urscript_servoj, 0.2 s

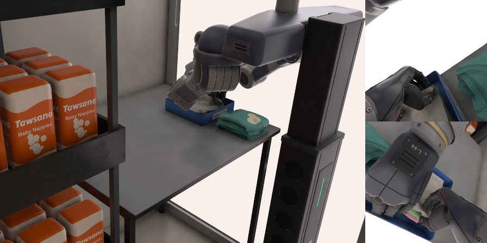R joints 19 57 -16 44 26 -101 -95, 586 -312 870, 0 -41 -91, 0 91 -41, 21, tips 15 28 124, 21 65 125, 4 64 125, -13 65 122, -28 67 109. L joints -31 60 -42 31 73 -47 -52, 476 -314 864, 2 -23 -97, -5 97 -23, 22, tips 15 -28 124, 21 -65 126, 4 -65 126, -13 -65 122, -27 -67 110. Torso joints 593. Base. Camera -556 1014 1560, 61 -66 -44, -71 -70 6
servoj([0.3290, 0.9986, -0.2763, 0.7741, 0.4558, -1.7705, -1.6602]) # right
rq_move(198) # right
set_thumb([0.015, 0.028, 0.124]) # right
set_index([0.021, 0.065, 0.125]) # right
set_middle([0.004, 0.064, 0.125]) # right
set_ring([-0.013, 0.065, 0.122]) # right
set_little([-0.028, 0.067, 0.109]) # right
servoj([-0.5483, 1.0526, -0.7417, 0.5475, 1.2748, -0.8120, -0.9007]) # left
rq_move(197) # left
set_thumb([0.015, -0.028, 0.124]) # left
set_index([0.021, -0.065, 0.126]) # left
set_middle([0.004, -0.065, 0.126]) # left
set_ring([-0.013, -0.065, 0.122]) # left
set_little([-0.027, -0.067, 0.110]) # left
set_torso([0.593])
set_base([0.000, 0.000, 0.0000])

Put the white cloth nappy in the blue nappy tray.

servoj([0.3309, 1.0070, -0.2854, 0.7984, 0.4423, -1.7949, -1.6487]) # right
rq_move(197) # right
set_thumb([0.015, 0.028, 0.125]) # right
set_middle([0.004, 0.065, 0.126]) # right
servoj([-0.5357, 1.0463, -0.7323, 0.5820, 1.2751, -0.8074, -0.8927]) # left
set_middle([0.004, -0.066, 0.125]) # left
set_ring([-0.013, -0.066, 0.122]) # left
set_little([-0.027, -0.068, 0.110]) # left
set_base([0.000, 0.000, -0.0002])
